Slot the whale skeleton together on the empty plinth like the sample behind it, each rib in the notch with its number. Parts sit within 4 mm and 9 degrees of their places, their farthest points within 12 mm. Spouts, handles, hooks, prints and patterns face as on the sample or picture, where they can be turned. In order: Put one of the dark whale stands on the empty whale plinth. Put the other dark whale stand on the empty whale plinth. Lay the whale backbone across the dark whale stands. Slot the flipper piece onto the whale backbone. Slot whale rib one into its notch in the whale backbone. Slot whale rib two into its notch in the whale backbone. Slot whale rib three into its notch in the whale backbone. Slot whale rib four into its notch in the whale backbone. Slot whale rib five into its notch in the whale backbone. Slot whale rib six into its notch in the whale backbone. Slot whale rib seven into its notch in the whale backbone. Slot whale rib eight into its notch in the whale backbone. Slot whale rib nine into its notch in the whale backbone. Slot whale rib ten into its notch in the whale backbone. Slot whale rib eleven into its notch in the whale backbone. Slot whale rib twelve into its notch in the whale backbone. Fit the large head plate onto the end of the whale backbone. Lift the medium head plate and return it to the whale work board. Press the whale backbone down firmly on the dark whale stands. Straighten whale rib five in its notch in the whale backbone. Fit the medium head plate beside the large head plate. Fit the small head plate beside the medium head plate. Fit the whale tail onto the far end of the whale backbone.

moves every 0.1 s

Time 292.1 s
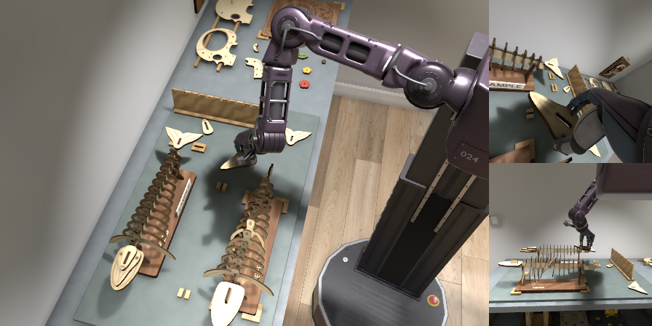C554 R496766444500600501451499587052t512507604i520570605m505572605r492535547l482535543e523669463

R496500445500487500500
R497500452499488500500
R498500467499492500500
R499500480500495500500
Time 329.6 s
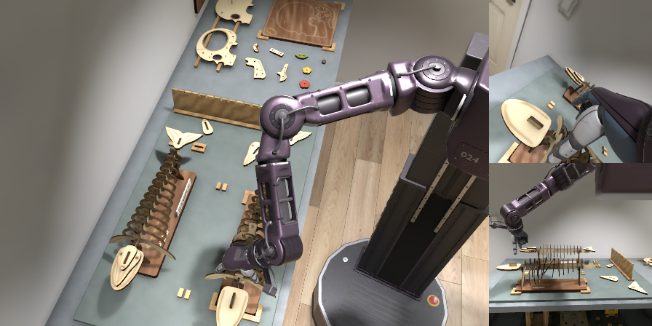C554 R490765359500600500404499527059t513491604i514588604m505537566r492534556l482533550e514683409

Ri499502499m500500495
hold
hold
hold
R503499506499500500500t500509501i499491501
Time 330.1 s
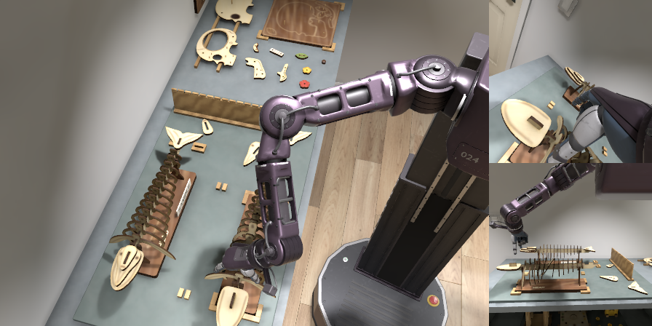C554 R490765359500600500404499527061t512490603i513589604m505537562r492534556l482533550e514683409

R505499513498500500500t500516501i499483501
R508499524496500501500t500515501i500484501
R511499535495500502500t500512500i500486500
R513499544493500502500t500513500
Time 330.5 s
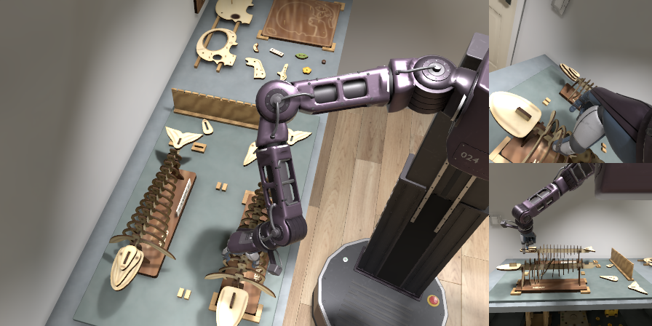C554 R493765370498600494404499527034t512507605i512570605m505537562r492534556l482533550e513683420

R514500549492500502500t500506500i500494500
R515500551492500502500t500505500i500495500
R515500550493500502500t500502500
R513504545494500501500t500503500
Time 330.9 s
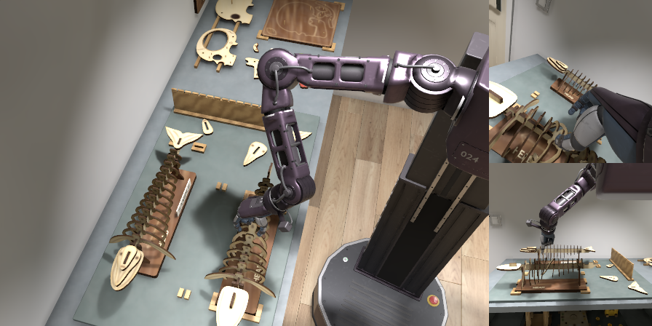C554 R499765391495598483404499527025t512513605i512564605m505537562r492534556l482533550e515681442

R511509538496500501500t500501500i500498500
R507510526t501508499i501490499m500500499r500500498l501500499
R504508514499500500500t500504500i500496500m500499500r500500499l501500500
R502505506t500501500i500501500r500501500
